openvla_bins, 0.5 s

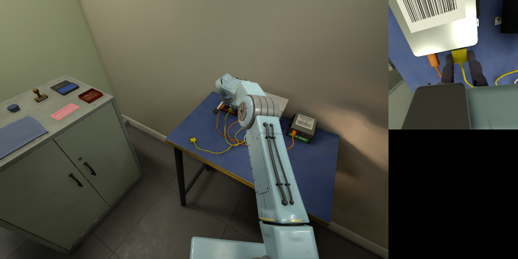R 187 -118 988, 22 43 88, 83 39 -39, 24. Base. Camera 679, 0 -70 -71

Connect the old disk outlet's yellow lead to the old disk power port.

131 125 131 130 130 126 0 128 128 128
